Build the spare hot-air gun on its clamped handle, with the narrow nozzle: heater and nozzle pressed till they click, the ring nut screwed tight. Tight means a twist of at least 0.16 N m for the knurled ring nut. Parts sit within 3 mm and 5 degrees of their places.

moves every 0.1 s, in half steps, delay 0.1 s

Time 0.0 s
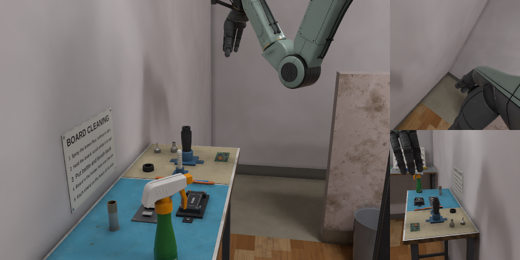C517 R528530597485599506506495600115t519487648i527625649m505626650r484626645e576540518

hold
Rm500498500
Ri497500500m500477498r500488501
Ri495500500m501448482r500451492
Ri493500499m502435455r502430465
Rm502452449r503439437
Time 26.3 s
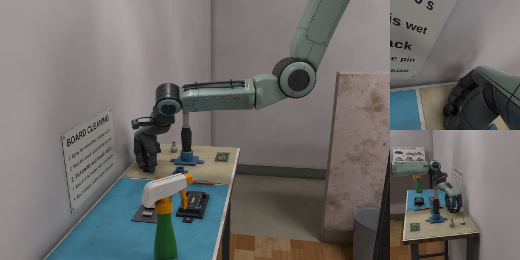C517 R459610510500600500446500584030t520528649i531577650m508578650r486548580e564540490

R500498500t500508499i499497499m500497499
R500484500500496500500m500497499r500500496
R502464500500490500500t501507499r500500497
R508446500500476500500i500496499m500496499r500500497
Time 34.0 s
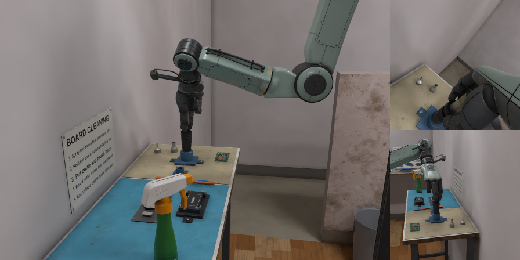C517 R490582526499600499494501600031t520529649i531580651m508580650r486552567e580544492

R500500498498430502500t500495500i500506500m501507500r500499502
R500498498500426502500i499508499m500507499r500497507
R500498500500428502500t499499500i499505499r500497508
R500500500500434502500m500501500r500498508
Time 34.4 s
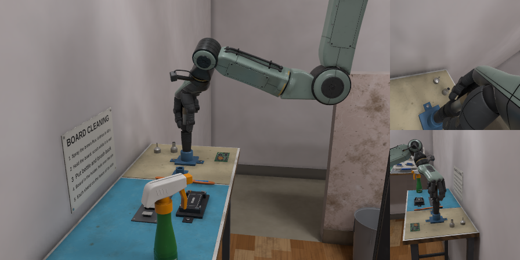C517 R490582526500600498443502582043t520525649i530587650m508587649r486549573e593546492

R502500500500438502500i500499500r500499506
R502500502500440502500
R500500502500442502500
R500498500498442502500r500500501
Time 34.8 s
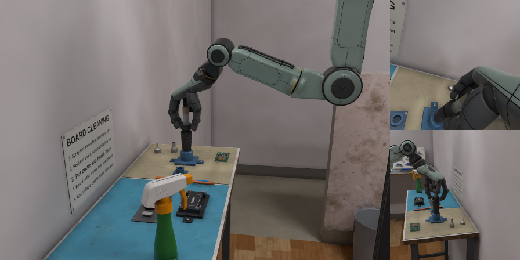C517 R490582526501600498415501552041t519526649i530586650m509587650r486548579e598546491

R500500500498440500500
R500500500500440500500
R500500502500440500500
R500500502498438500500
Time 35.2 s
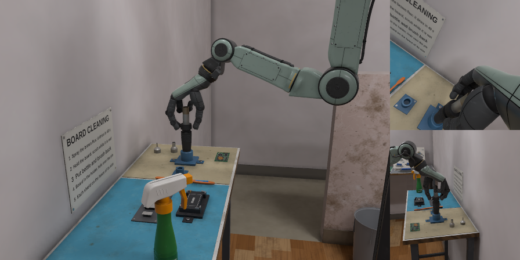C517 R490582526501600499400501509041t519526649i530586650m509587650r486548579e594546493

R500500500498436500500
R500500500500432500500
R500500502500426500500
R500500502498432498500
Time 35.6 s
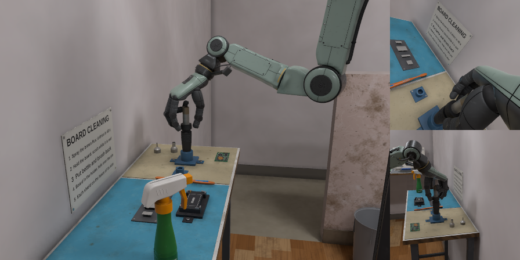C517 R490582526501600500413501451041t519526649i530586650m509587650r486548579e584544500

R500500502498446498500
R500500500500466498500
hold
hold
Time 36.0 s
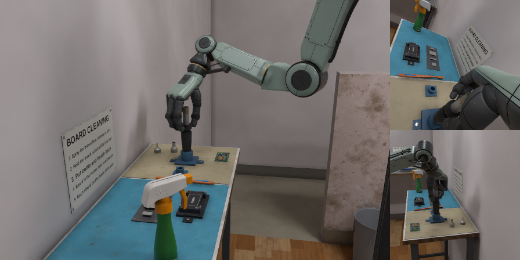C517 R490582526502600500429501430041t519526649i530586650m509587650r486548579e577543505

hold
hold
R500500502t500504500i500497500m500496500
Ri500496500m500495500
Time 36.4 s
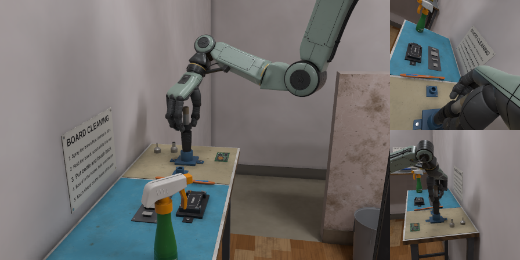C517 R490582526502600500429501430041t519526649i530586650m509586650r486548579e577543505

Rt500504500i500496500m500495500
Rt500504500i500496500m500495500
Rt500504500i500496500m500495500
Rt499500500i500496500m499500500
Rt500499500i500496500
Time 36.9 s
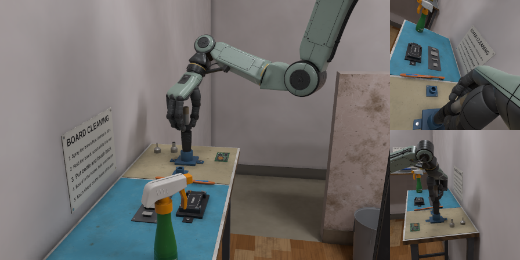C517 R490582526502600500429501430030t519531649i531579650m508580650r486548579e577543505

Rt500503499i500499500m500497499
Rt501508498i500498499m500495498r500501498
Rt500507499m500495499r500500496
R500500500500514500500t500507499
R500500500500534500500i499497499r500500497
R500500498500554500500r500500497
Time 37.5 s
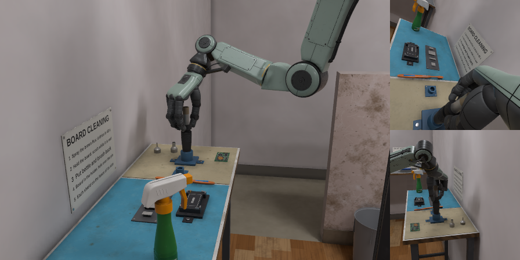C517 R490582526502600499417501444029t519532649i531579649m508580650r486549575e580543503

R500500498500570500500t501507499r500500497
R500500500500574500500t501508498m500495498r500501497
R500500500502570502500t502509498i500497499r500501497
R500500500502568502500t502510498i500496499r500501497
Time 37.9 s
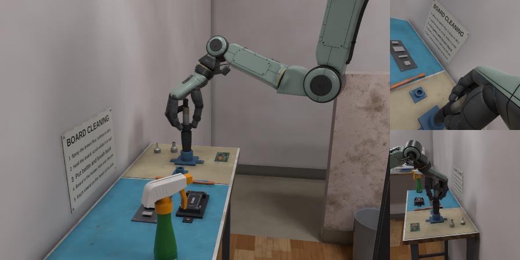C517 R490582526502600498400501495028t519532648i531579649m508580650r486550571e591545495

R500500500502564500500t501510498r500501497
R500500500502562500500r500501497
R500500500500560502500m500494498r500501498
R500500498500558502500
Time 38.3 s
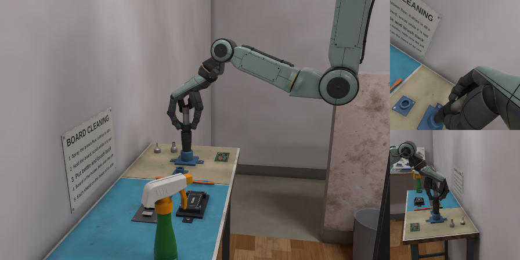C517 R490582526500600497409501541028t520532648i531579649m508580650r486551568e598546491

R500500498502558500500
R500500500502558500500
R500500500500560500500
R500500500500562498500
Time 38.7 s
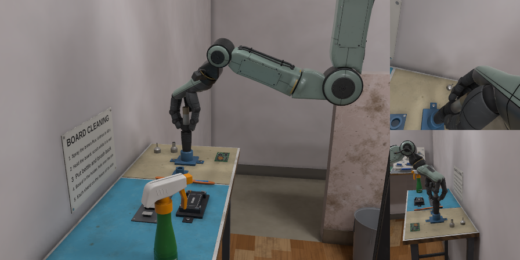C517 R490582526499600498432501574028t520532648i531579649m509580650r486551568e596546492

R500500500500568498500
R500500500500572500500
R500500500500574500500
R500500500500572498500
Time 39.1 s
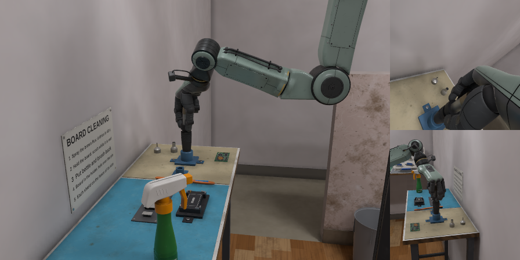C517 R490582526497600499487501599028t520532648i531579649m509580650r486551568e585545492

R500500500500560498500
R500500500500544498500
R500500500500522498500
Rt501507498i499497499m499495498r500501499
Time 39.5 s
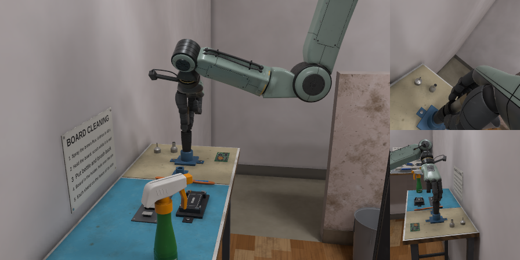C517 R490582526498600500514501599028t520532648i531579649m509580650r486551568e575543492

Ri499497500
Rt500506499i499498500m499496499
Rt500504500i500498500m500498500
R500500500500498500500t500501500i500500499m501500500
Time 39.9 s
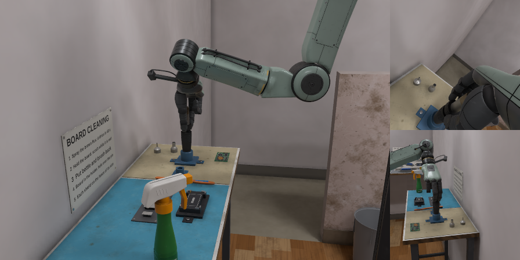C517 R490582526498600500514501599029t520532649i531579650m508580650r486552567e575543492

R500500500498496500500t500500499m501500500
R500500500498496500500t500499500i500501500m500501500r500499501
R500500500500488500500i500501500m500501500
R500500500500470500500t500499500i500501500m500502500
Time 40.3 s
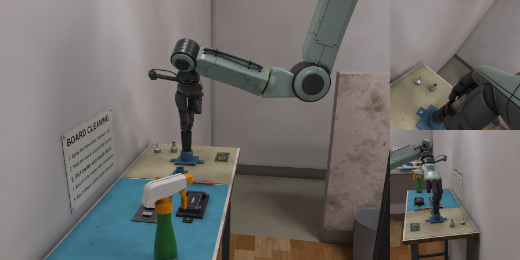C517 R490582526499600499509501600032t520530649i531581649m508581650r486551568e576543492

R500500500500452500500t500496500i500504500m500505500
R502500500500438502500i500503500
R502500500500428502500t500497500i500503500r500500501
R502500500500426502500i500502500r500498506
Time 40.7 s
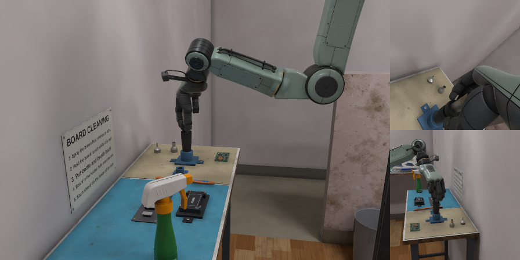C517 R490582526500600498458502591039t520527648i531584649m508586650r486551568e588545492

R500500500500430502500r500497508
R500500500500436502500t499499500r500498508
R500500500500438502500r500500506
R500500500500440502500
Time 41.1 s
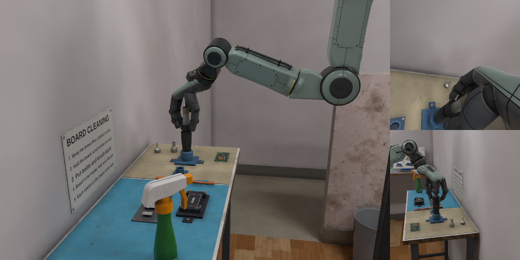C517 R490582526500600498423502564041t520526648i531585649m508586650r486548577e597546491

R500498500498442502500r500500502
R500498500498440500500r500500501
R500500500500440500500r500500501
R500500502500442502500
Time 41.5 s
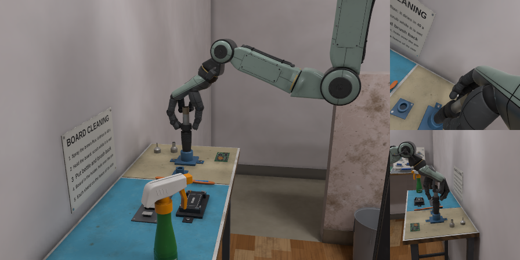C517 R490582526501600498403502523041t519526648i531585649m508586650r486548579e596546492

R500500502498440500500
R502502500498436500500
R500500500500434500500
R500500502500430498500
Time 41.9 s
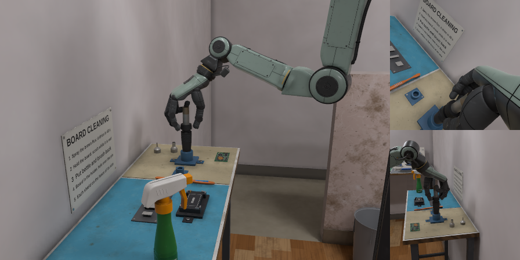C517 R490582526501600499405501468041t519526648i531585649m508586650r486549580e589545497

R500500502498426498500
R500500500498436500500
R500500500498452498500
R500498500500472498500
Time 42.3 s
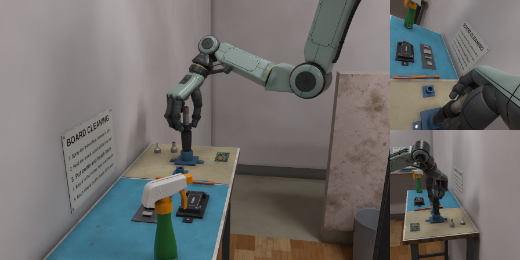C517 R490582527502600500428501431041t519526648i531585649m508586650r486549580e578543504

R500498500
hold
hold
Rt500501500m500498499
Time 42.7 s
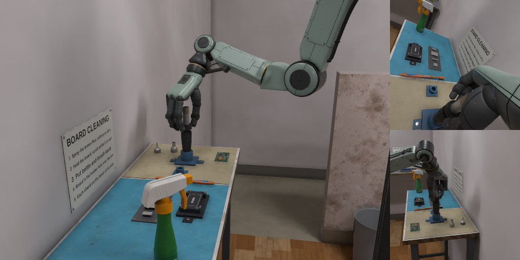C517 R490582526502600500429501430041t519526648i531585649m508586650r486549580e577543505

Rt500505500i500497500m500494499
Rm500495500
Rt500504500i500497500m500496500
Rt500504500i500497500m500496500
Rt500499500i500497500m500499500
Ri500497500
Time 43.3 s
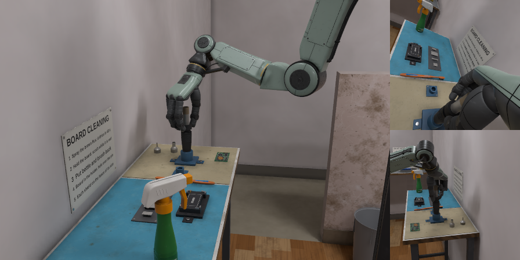C517 R490582526502600500429501430032t519530649i531581649m508581650r486549580e577543505

Ri500497501m500501500
Ri500496501
Rt500502500i500501500m500499500
Rt501506499i499499499m500496499r500500498
Rt501505499i499500499m500497499r500500496
R500500500500504500500t500505499i499498499m500497499
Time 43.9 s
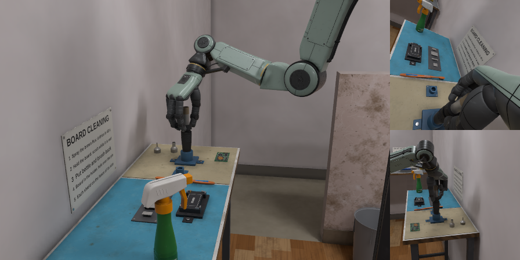C517 R490582526502600500429501430030t519530648i531580650m508580650r486549579e577543505

R500500500500520500500t500505499i500497499m500496499r500500496
R500500500500540500500t500506499r500500497
R500500500500560500500t501507499r500500497
R500500500500572500500r500501497
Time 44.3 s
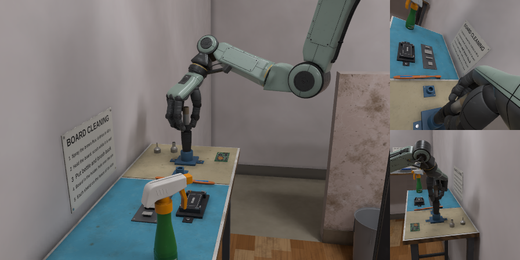C517 R490582526502600499415501447030t519531648i531579649m508580650r486549574e584544501

R500500500502572500500t501508499i499497500m499495499r500501497
R500500500502570502500t501509498i499496499m499494498r500501497
R500500500500566502500r500501497
R500502500500562500500t501510498i499495499m500494498
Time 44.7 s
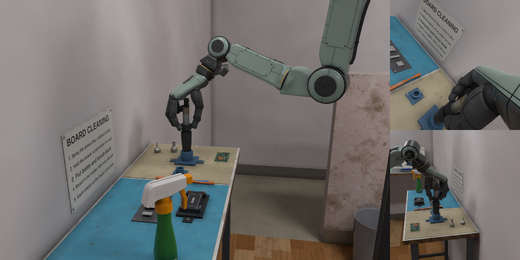C517 R490582526501600498400501499029t519532648i531579650m508580650r486550570e594546493

R500500500502560500500r500501498
R500500500502560500500
R500500500502558500500
R500500500500558500500
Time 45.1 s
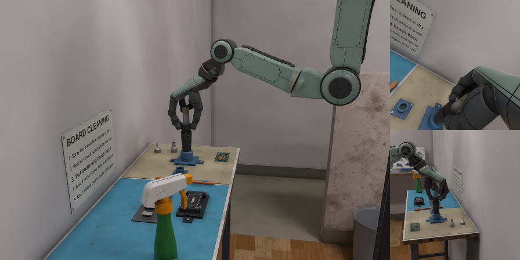C517 R490582526500600498413501549029t519531648i530579650m508580650r486551568e598546491

R500502500500560500500
R500502500500560500500
R500500500500564500500
R500502500500568498500
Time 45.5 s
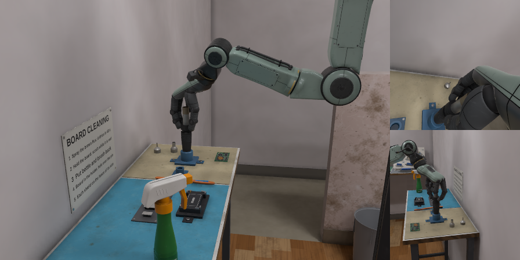C517 R490582526499600498445501584029t519532648i530579650m508580650r486551568e593546492

R500502500500572498500
R500500500500576498500
R500500500500570498500
R500500500500556498500
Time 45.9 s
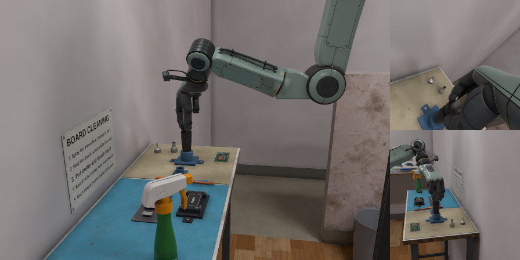C517 R490582526498600499498501600029t520532648i530579650m508580650r486551568e580544492

R500500500500536500500
R500500500500514500500
hold
R500500500500500498500t500508498i500496499r500501499
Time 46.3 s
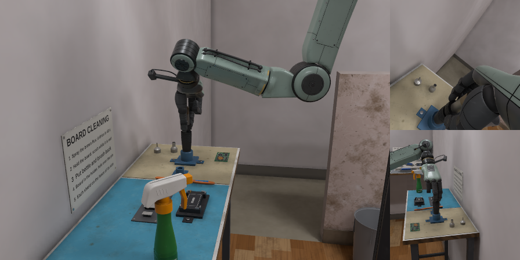C517 R490582526498600499514501599029t519532648i530579650m508580650r486551568e575543492

Rt499507498i500497499
Rt499506499m500495499r500501500
Rt500503500i500499500m500498500
R502500500500498500500t501500500i499500500m500501500r500499501
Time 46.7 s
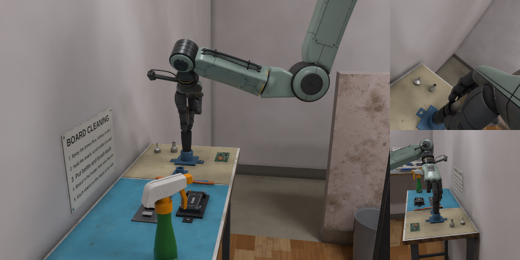C517 R490582526498600499514501599030t519531649i531579650m508580650r486552567e575543492

R502500500500496500500i500501500r500499500
R500502500500494500500t500499500
R500500500500484500500i500501500m500501500
R500500500500466500500t500498500i500502500m500502500
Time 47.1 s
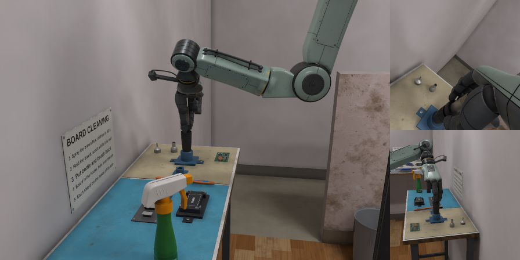C517 R489582526499600499507501600032t520530649i531580650m508581650r486551567e577543492

R502500500498448500500t500495500i500506500m500506500r500500501
R502500500498432502500t500496500m500505500r500498506
R500500500500426502500t500498500r500499506
R500500500500428502500r500499506
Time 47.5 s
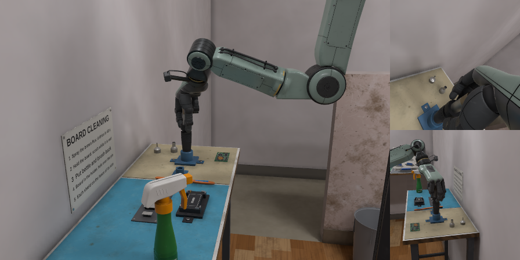C517 R490583526500600498454502589042t520526649i531586650m508587650r486550573e589545492

R500498500500432502500r500499507
R500498500500436502500
R500500500500440502500r500499504
R502500500500442502500
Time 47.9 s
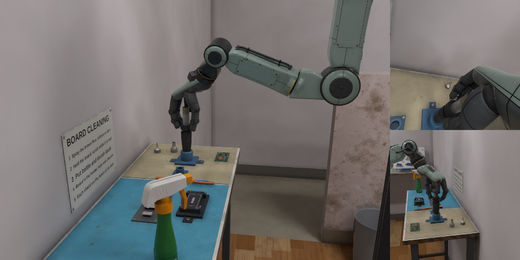C517 R490583526501600498421502561042t520526649i531586650m508587650r487548579e597546491

R500500500498442502500r500500501
R500500500498442502500
R500500502500442502500
R498498502500442500500
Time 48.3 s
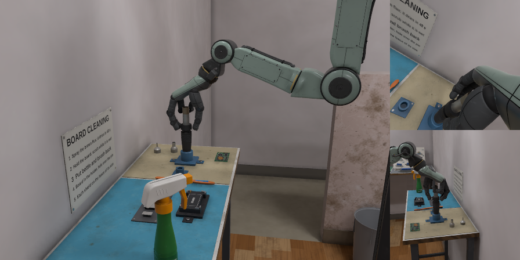C517 R490583526501600499401501515042t520526649i531586650m508587650r487548580e597546492

R500500500498440500500
R500500500498436500500
R500500502500432500500
R500500502500428498500
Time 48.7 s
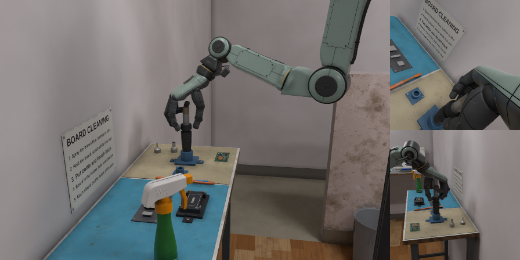C517 R490582526501600499404501471042t520526649i531586650m508587650r487548580e589545497

R500500500498428498500
R500500500498438498500
R500500500498456498500
R500500500500478498500
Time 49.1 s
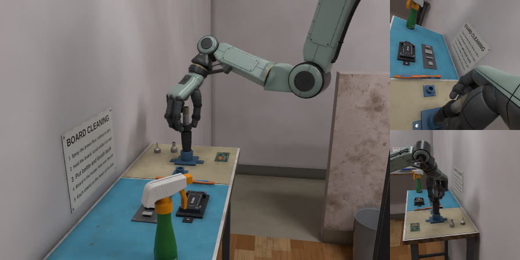C517 R490583526502600500427501432042t520526649i531586650m508587650r487548580e578543505

hold
hold
R500498500498500500500
hold
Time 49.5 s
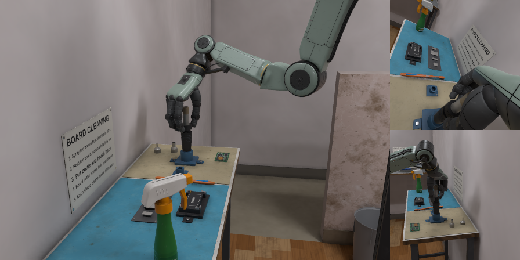C517 R490582526502600499429501430042t520526649i531586650m508587650r487548580e577542505

hold
Rt500503500i500498500m500497500
Rt500505500i500495500m500494500
Rt500505500
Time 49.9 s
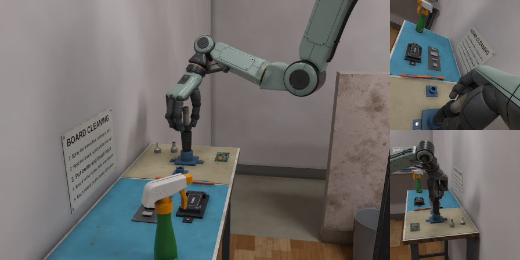C517 R490582526502600499429501430035t520529649i531583650m508583650r487548580e577542505

Rt500504500i500495500m500494500
Rt500504500i500495500m500494500
Rt500499500i500495500m500499500
Ri500495500m500500499
Rt500504499i499499499m500496498
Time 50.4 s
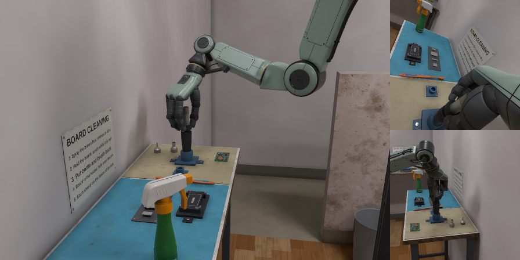C517 R490582526502600499429501430031t520530649i531578650m508580650r487548580e577542505

Rt500510498i499498499m500494498r500500497
Rr500500496
R502500500500506500500
R500500500502524500500t500507499r500500496
R500500500502544500500i500497499
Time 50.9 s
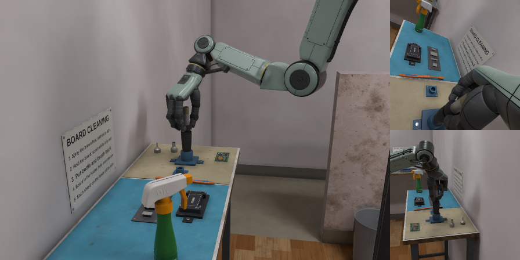C517 R490582526502600499423501436029t519531649i531579650m508580650r487548575e579543504

R500500500500562500500t501508498r500500497
R500502500500572500500t501509498i500496499m499494498r500501497
R500502500500574500500t502510498i499496499r500501497
R500500500502570500500t502510498r500501497
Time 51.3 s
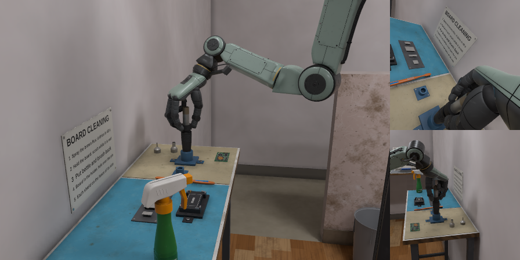C517 R490583526502600498403502475028t519532648i531578650m508579650r487549572e590545496

R500500500502566502500m500494498r500501497
R500500498502562502500
R500500498502560500500r500501498
R500502500500558500500
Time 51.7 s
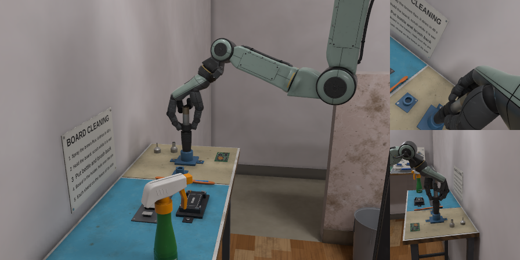C517 R490583526501600498403501525028t519532649i531578650m508579650r486550568e597546492

R500500500500558500500
R500500500502560500500
R500500500502560500500
R500500500500560500500
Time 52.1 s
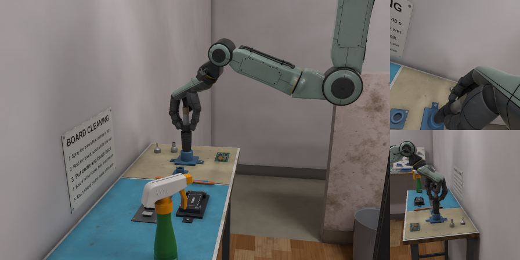C517 R490583526500600498424501565028t520532649i531578650m508579650r486551568e597546491

R498502500500564500500
R498502500500570498500
R498500500500574498500
R498500500500576498500
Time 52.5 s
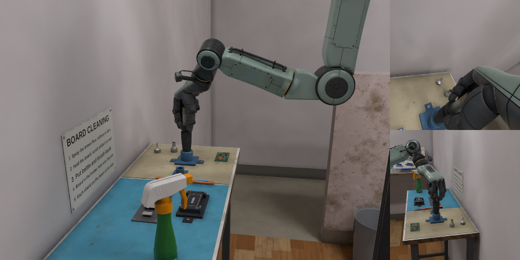C517 R490583526498600498473501596028t520532649i531578650m508579650r486551568e587545492

R498500500500566498500
R498500500500552498500
R500500500500532498500
hold
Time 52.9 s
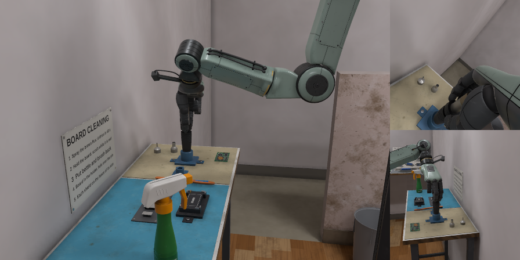C517 R490583526498600500512500599028t519532649i531578650m508579650r486551568e575543492

R500500500498502500500
hold
Rt502509498m500495499r500501500
Rt501504500i500498500m500498500
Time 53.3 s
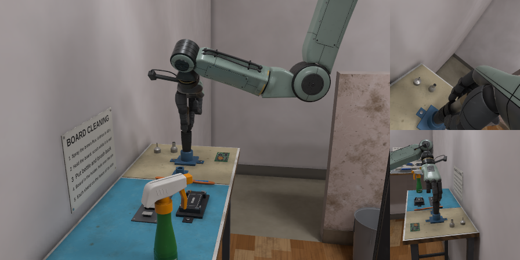C517 R490583526498600499514501599028t519532649i531578650m508579650r486551568e575543492

R498500500500498498500t500499500i500501500m500501500r500499500
R498500500500496498500r500499500
R500502500500492500500t500499500i500501500
R500502500500480500500t500499500i500501500m500501500
R500500500500464500500t500498500i500503500m500502500
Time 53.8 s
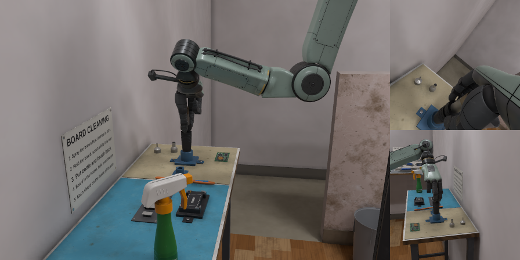C517 R489583526499600499506501600032t519530649i531580650m508581650r486550568e577543492

R502500500500444500500t500495500i500505500m500507500r500499502
R502500500500430502500i500505500m500506500r500499506
R502500500498426502500t500498500m500503500r500500508
R502500500498428502500r500499507
